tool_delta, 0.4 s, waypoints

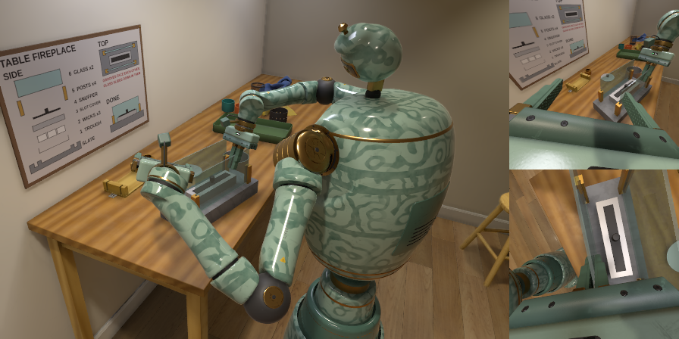R -36 601 1065, -25 91 -33, -79 0 61, 4. L -201 460 805, -23 26 94, 95 29 15, 110. Base. Camera 761, 3 50 87, 100 -6 0

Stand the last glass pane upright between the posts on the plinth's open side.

R500500501501501500534 L500500500 B500500500
